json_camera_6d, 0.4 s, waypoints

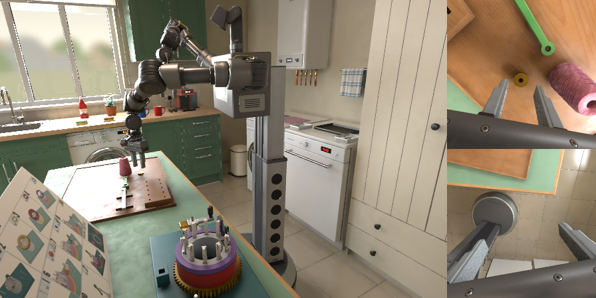R -299 -290 1383, 4 95 30, -71 -19 68, 110. L -398 74 1202, 4 95 30, -88 -11 46, 40. Base. Camera 482, -4 -95 -31
{"right": {"position": [-0.299, -0.290, 1.383], "rotation": [-0.701, 0.242, -0.671, -0.712, -0.188, 0.677], "gripper": 0.110}, "left": {"position": [-0.398, 0.074, 1.202], "rotation": [-0.469, 0.285, -0.836, -0.882, -0.111, 0.457], "gripper": 0.040}, "base": [0.000, 0.000, 0.000]}

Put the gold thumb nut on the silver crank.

{"right": {"position": [-0.299, -0.290, 1.383], "rotation": [-0.701, 0.242, -0.671, -0.712, -0.188, 0.677], "gripper": 0.110}, "left": {"position": [-0.395, 0.111, 1.213], "rotation": [-0.477, 0.284, -0.832, -0.878, -0.113, 0.465], "gripper": 0.000}, "base": [0.000, 0.000, 0.000]}
